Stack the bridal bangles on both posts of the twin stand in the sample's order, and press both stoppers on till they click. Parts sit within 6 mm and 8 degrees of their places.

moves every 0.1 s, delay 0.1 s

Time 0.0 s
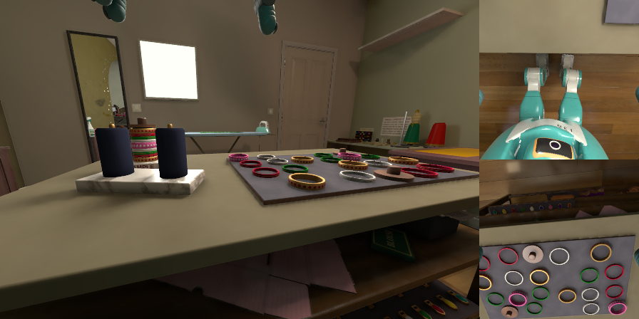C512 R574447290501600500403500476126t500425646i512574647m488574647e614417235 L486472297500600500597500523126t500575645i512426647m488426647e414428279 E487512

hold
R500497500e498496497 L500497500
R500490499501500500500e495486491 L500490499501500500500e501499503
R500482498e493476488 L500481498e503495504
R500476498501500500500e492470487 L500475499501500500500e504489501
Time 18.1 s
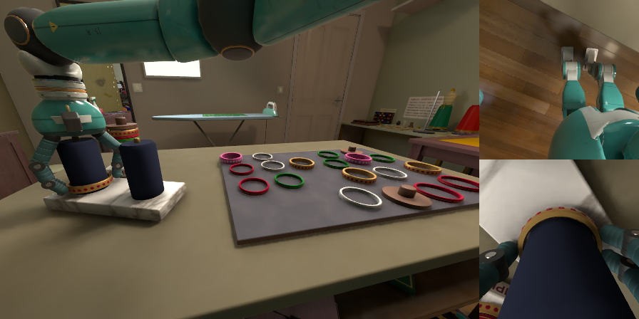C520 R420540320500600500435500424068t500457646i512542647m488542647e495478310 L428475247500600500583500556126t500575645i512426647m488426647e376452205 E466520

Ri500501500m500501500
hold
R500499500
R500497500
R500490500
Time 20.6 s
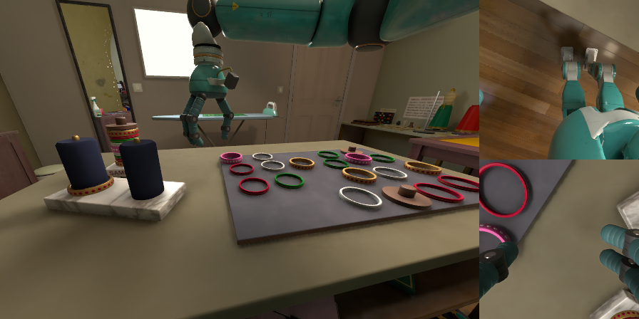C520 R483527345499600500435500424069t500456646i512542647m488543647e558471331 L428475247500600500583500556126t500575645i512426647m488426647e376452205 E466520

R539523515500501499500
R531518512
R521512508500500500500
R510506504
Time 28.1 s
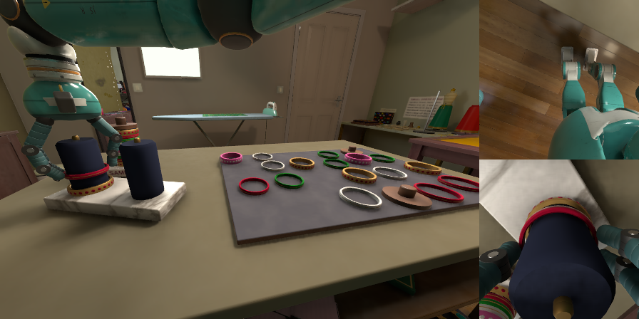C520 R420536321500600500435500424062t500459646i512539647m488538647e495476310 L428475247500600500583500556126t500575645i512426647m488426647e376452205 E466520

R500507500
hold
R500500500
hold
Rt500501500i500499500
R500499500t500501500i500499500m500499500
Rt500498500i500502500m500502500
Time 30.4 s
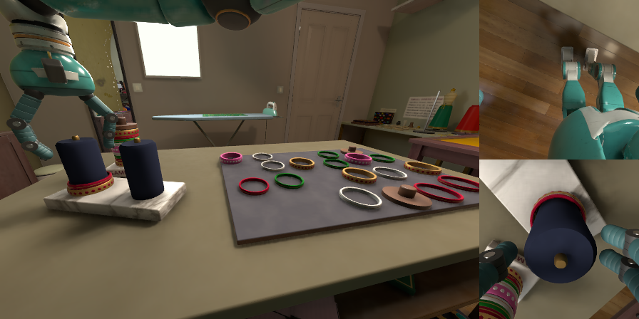C520 R421518321500600500436500423070t500456646i512542647m488543647e496466311 L428475247500600500583500556126t500575645i512426647m488426647e376452205 E466520

R537473505500497500500
R549486506499497500500
R553494506499496499500
R554501506500497499500
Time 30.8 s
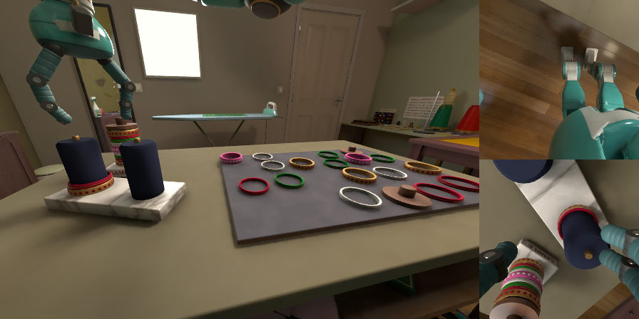C520 R438508323499600500440500420070t500456646i512543647m488543647e515463323 L428475247500600500583500556126t500575645i512426647m488426647e376452205 E466520

R553505506500497499500
R553508506499497499500
R553509507499497499500
R553512507500497499500
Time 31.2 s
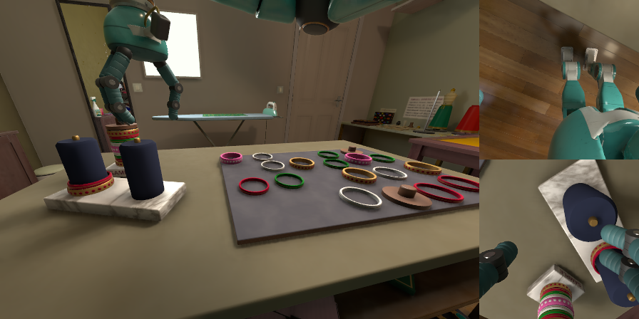C520 R460510326500600500444500417070t500456646i512543647m488543647e538466330 L428475247500600500583500556126t500575645i512426647m488426647e376452205 E466520

R552513506500497500500
R551514506500497500500
R551515506500497499500
R550516506500497499500
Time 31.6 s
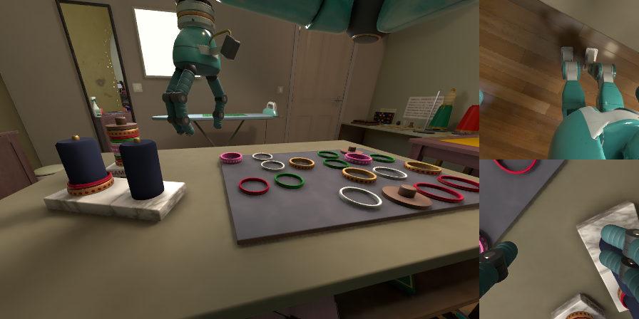C520 R483516329499600501448500415070t500456646i512543647m488543647e561468331 L428475247500600500583500556126t500575645i512426647m488426647e376452205 E466520

R550517506500497500500
R549519506500497500500
R549520506500497499500
R547521507500497499500
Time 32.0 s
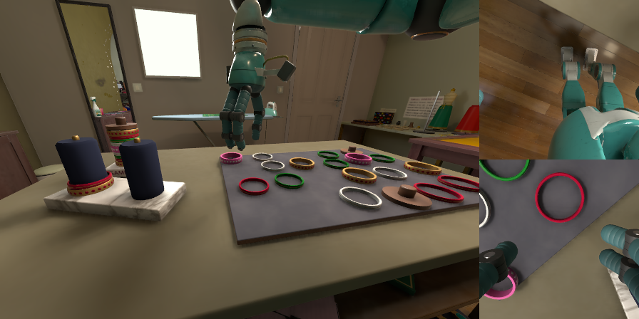C520 R505524331500600501452500412070t500456646i512543647m488543647e583467324 L428475247500600500583500556126t500575645i512426647m488426647e376452205 E466520

R545523507500497500500
R538522505500497500500
R528517503500497500500
R516511502
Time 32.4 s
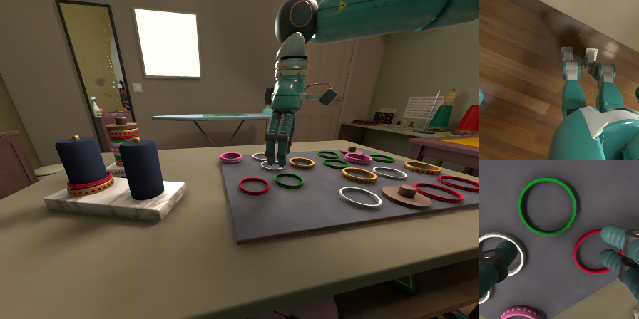C520 R522533334500600500456500410070t500456646i512543647m488543647e596463316 L428475247500600500583500556126t500575645i512426647m488426647e376452205 E466520

R506505501
hold
R500500500
hold
R500504500
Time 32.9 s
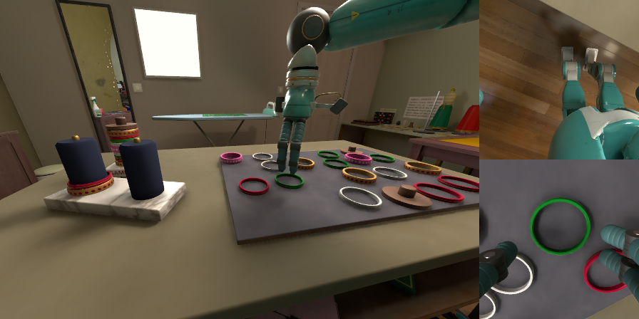C520 R525535334500600500457500410070t500456646i512543647m488543647e597462316 L428475247500600500583500556126t500575645i512426647m488426647e376452205 E466520

R500512500
R500518500
R500520500
R500518500
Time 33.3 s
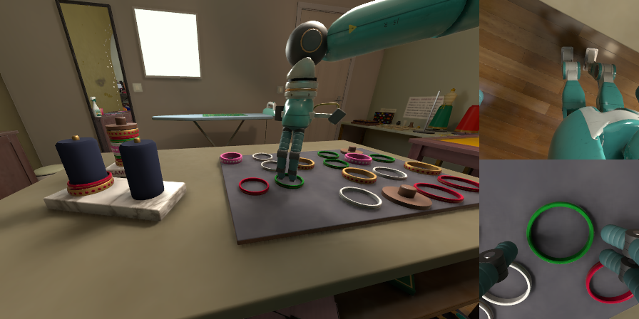C520 R525542334500600500457500410070t500456646i512543647m488543647e597465316 L428475247500600500583500556126t500575645i512426647m488426647e376452205 E466520

R500515500
R500509501
hold
hold
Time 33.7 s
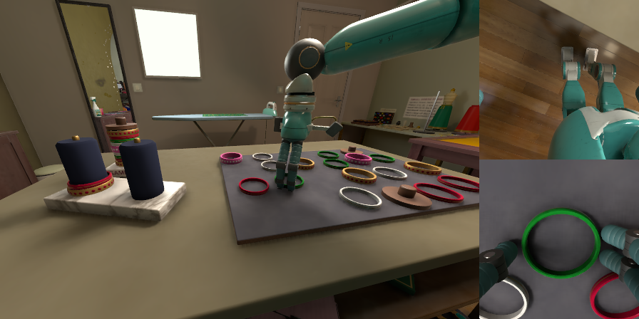C520 R525546334500600500457500410070t500456646i512543647m488543647e596467317 L428475247500600500583500556126t500575645i512426647m488426647e376452205 E466520

hold
Rt500505500i500495500m500495500
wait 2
Rt500505500i500495500m500495500
Rt500505500i500495500m500495500
Ri500495500m500495500
Rt500500499i500495500m500499500
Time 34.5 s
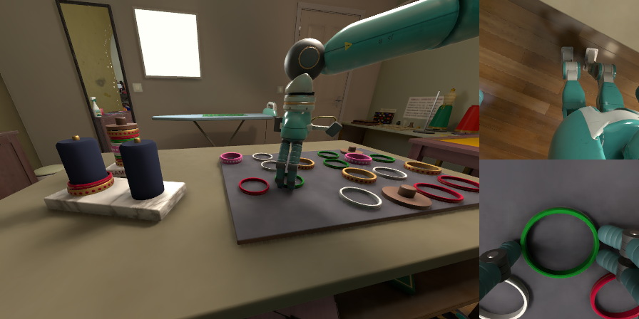C520 R525546334500600500457500410063t500459646i512539647m488539647e596467317 L428475247500600500583500556126t500575645i512426647m488426647e376452205 E466520

Rt500501500i500499500
R500501500t500502500m500499500
Rt500503500
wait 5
R500500500
R500499500
R500498500
R499492499
R496484499e499491500
R488475498
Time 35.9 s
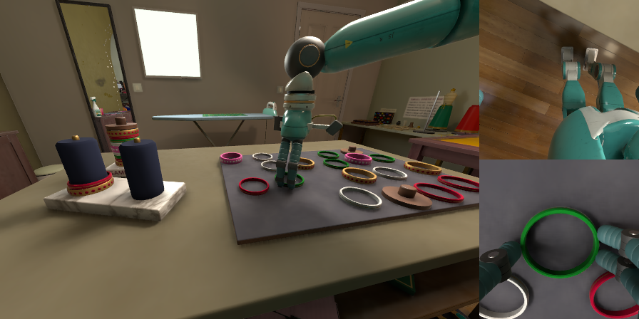C520 R525543334500600500457500410063t500459646i512539647m488539647e596465317 L428475247500600500583500556126t500575645i512426647m488426647e376452205 E466520

R475466497500501499500
R464465495499503499500
R457466495499504500500
R454470494500503500500
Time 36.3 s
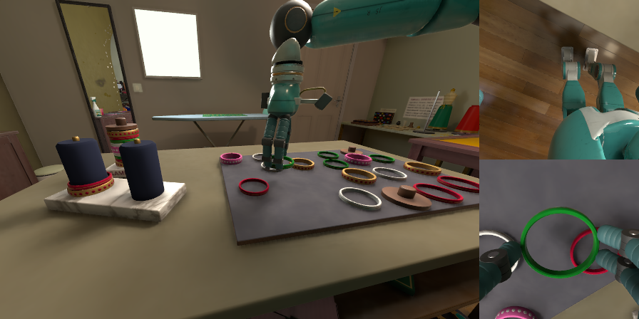C520 R513530332500600500454500411063t500459646i512539647m488539647e585467323 L428476247500600500583500556126t500575645i512426647m488426647e376452205 E466520

R452473494500503500500
R451477494500504500500
R449479494500504500500
R448481494500504500500e447496509
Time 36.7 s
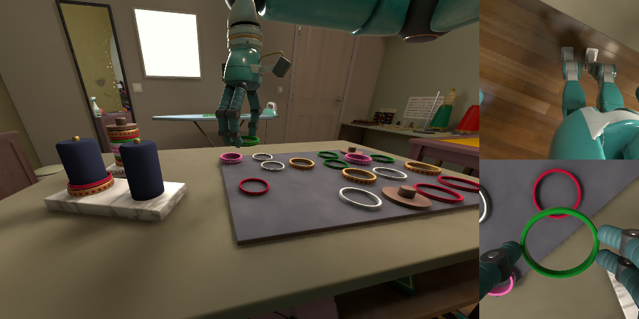C520 R492518330500600500449500414063t500459646i512539647m488539647e564468330 L428476247500600500583500556126t500575645i512426647m488426647e376452205 E466520

R447483493500504501500
R447485493500504501500
R447487494500503500500
R446491494500503500500
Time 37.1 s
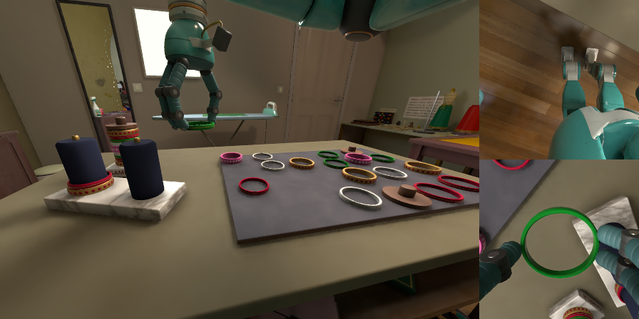C520 R469511327500600500444500417063t500459646i512539647m488539647e540466331 L428475247500600500583500556126t500575645i512426647m488426647e376452205 E466520

R445493493500504501500
R444495493500504501500
R445498494500504501500
R445503494500504501500
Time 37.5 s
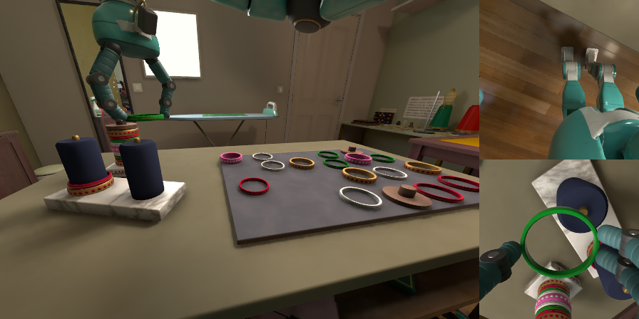C520 R445508324501600500440500420063t500459646i512539647m488539647e516464324 L428475247500600500583500556126t500575645i512426647m488426647e376452205 E466520

R446507494500504501500
R454509495501503500500
R466509496501502501500
R479507498500502501500
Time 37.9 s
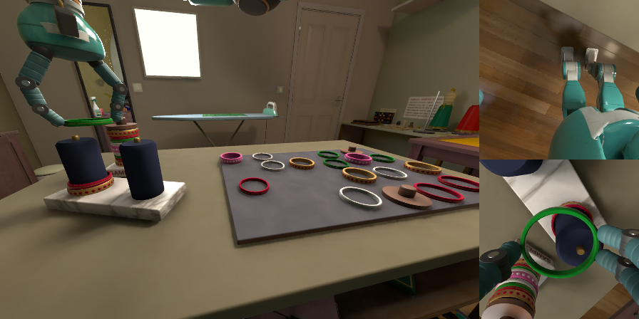C520 R424511321501600500436501423063t500459646i512539647m488539647e497463311 L428475247500600500583500556126t500575645i512426647m488426647e376452205 E466520

hold
hold
R500500501501500501500
hold
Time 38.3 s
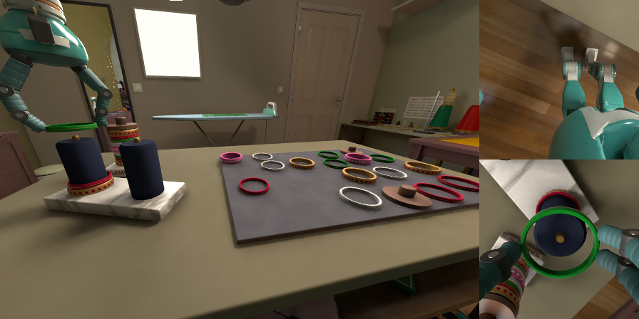C520 R421512321500600500435500424063t500459646i512539647m488539647e495463309 L428475247500600500583500556126t500575645i512426647m488426647e376452205 E466520

hold
R500505500
R499510500
R499514501
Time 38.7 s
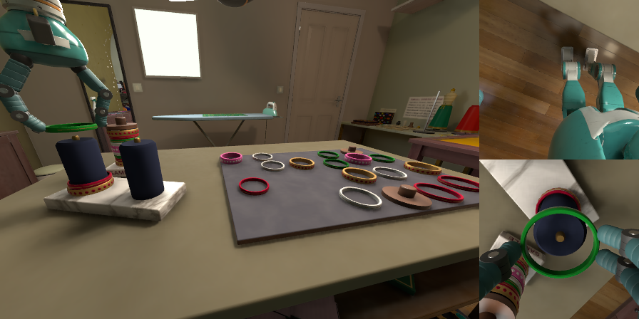C520 R421513321500600500435500424063t500459646i512539647m488539647e495465310 L428475247500600500583500556126t500575645i512426647m488426647e376452205 E466520

R500515500
R500519500
R500524500
R500532500
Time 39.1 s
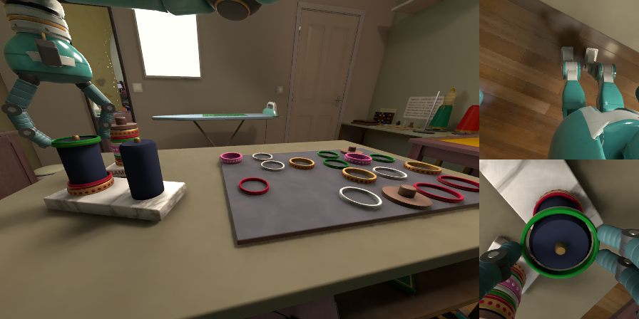C520 R421521321500600500435500424063t500459646i512539647m488539647e495469310 L428475247500600500583500556126t500575645i512426647m488426647e376452205 E466520

R500536500
R500530500
R500521501
R500512501
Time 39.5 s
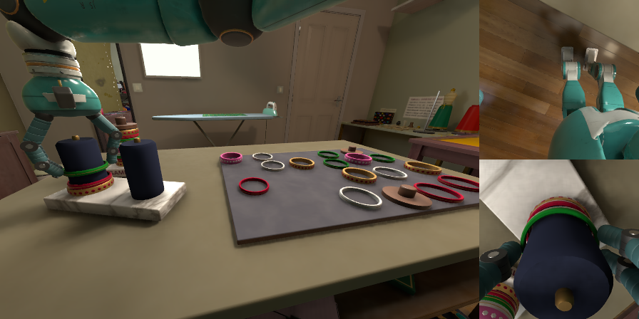C520 R421534321500600500435500424063t500459646i512539647m488539647e495476310 L428475247500600500583500556126t500575645i512426647m488426647e376452205 E466520

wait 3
Rt500501500
R500499500t500500499i500499500m500499500
Rt500498500i500502500m500502500
Rt500497500i500503500m500503500
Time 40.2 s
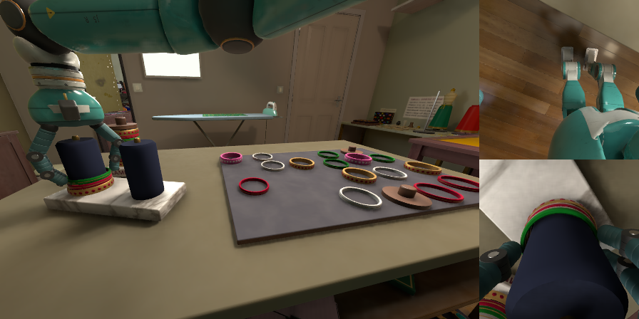C520 R421536321500600500435500424063t500459645i512539647m488539647e495476310 L428475247500600500583500556126t500575645i512426647m488426647e376452205 E466520

Ri500504500m500504500
hold
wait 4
R500499500
hold
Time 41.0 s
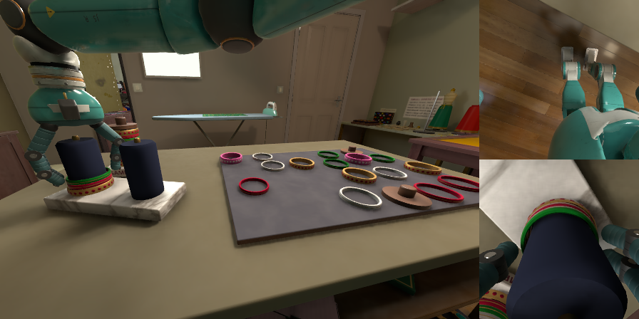C520 R421536321500600500435500424069t500456646i512543647m488543647e495476310 L428475247500600500583500556126t500575645i512426647m488426647e376452205 E466520

R500493500
R500484499
R500470500
R500457500
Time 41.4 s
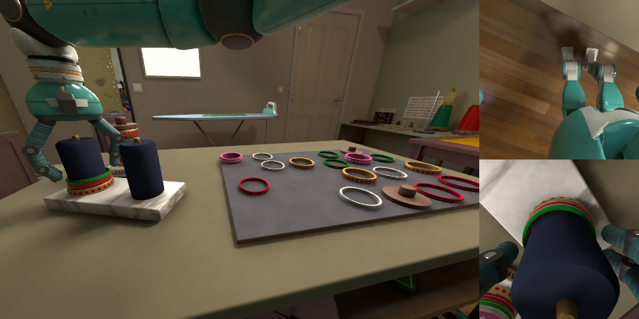C520 R421531321500600500435500424069t500456646i512543647m488543647e495472310 L428475247500600500583500556126t500575645i512426647m488426647e376452205 E466520

R503449501
R508447502
R518452506
R531460510
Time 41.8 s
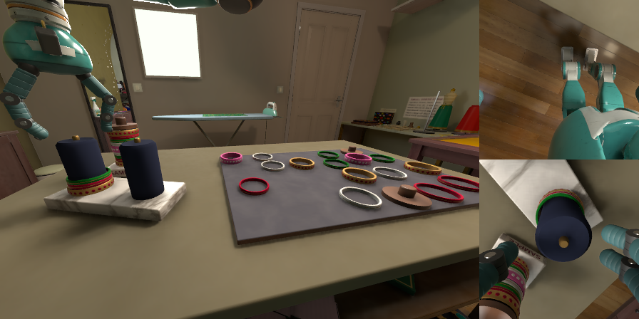C520 R423509322500600500435500424069t500456646i512543647m488543647e498461312 L428475247500600500583500556126t500575645i512426647m488426647e376452205 E466520

R542474515
R549488517
R552500518e551498526
R552508518e553499522
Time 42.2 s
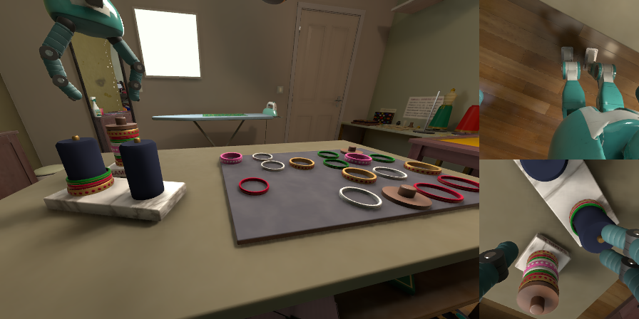C520 R441500328499600500435500424069t500456646i512543647m488543647e518458324 L428475247500600500583500556126t500575645i512426647m488426647e376452205 E466520

R551513517
R550517517
R549518517
R548520517
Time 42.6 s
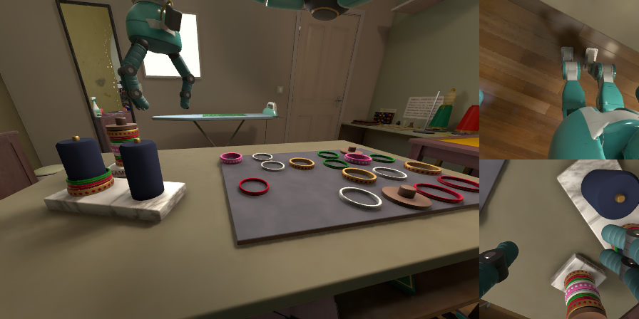C520 R463506336499600500435500424069t500456646i512543647m488543647e540461330 L428475247500600500583500556126t500575645i512426647m488426647e376452205 E466520

R548521517500500499500
R547522517
R547524517
R546525517
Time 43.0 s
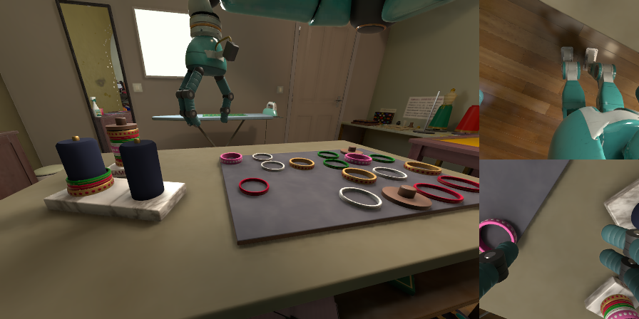C520 R484515343500600500435500424069t500456646i512543647m488543647e561465330 L428475247500600500583500556126t500575645i512426647m488426647e376452205 E466520

R546525516
R546526516501500500500
R546526516
R545525516
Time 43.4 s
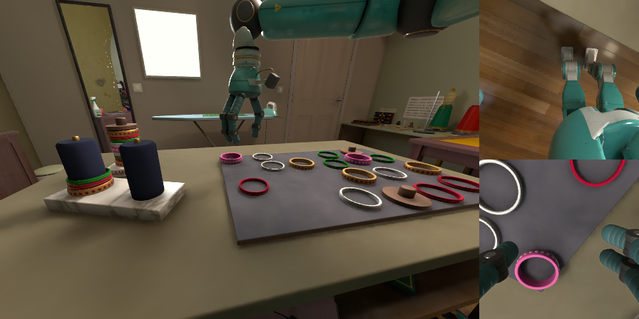C520 R504527350500600500435500424069t500456646i512543647m488543647e578467326 L428475247500600500583500556126t500575645i512426647m488426647e376452205 E466520

R538522514
R529517511
R517510507
R507504502
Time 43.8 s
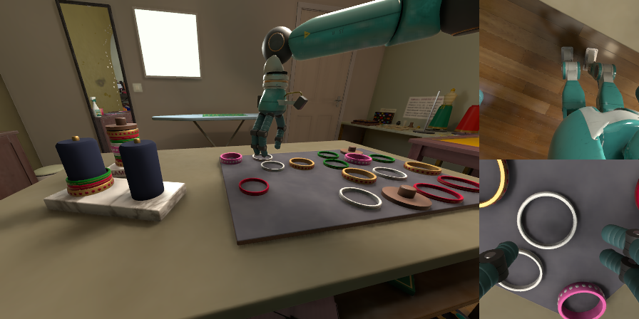C520 R519535356500600500435500424069t500456646i512543647m488543647e587467323 L428475247500600500583500556126t500575645i512426647m488426647e376452205 E466520

hold
hold
hold
R500507501
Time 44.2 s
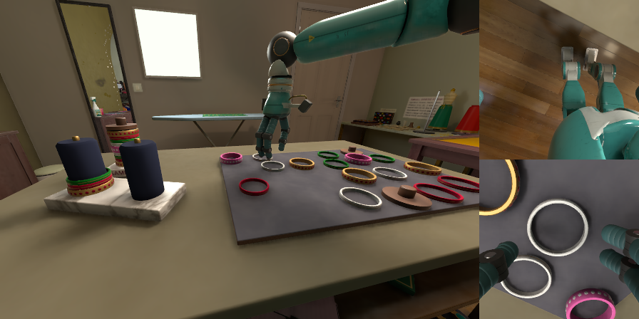C520 R520536356500600500435500424069t500456646i512543647m488543647e587467322 L428475247500600500583500556126t500575645i512426647m488426647e376452205 E466520

R501515502
R501520501
R501519501
R500516500
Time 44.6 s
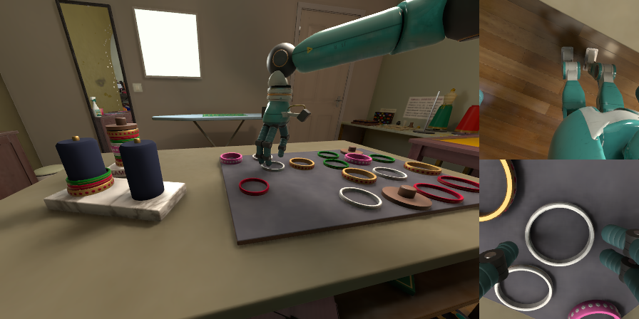C520 R520543356500600500435500424069t500456646i512543647m488543647e586470323 L428475247500600500583500556126t500575645i512426647m488426647e376452205 E466520

R500511500
R500506500
hold
hold
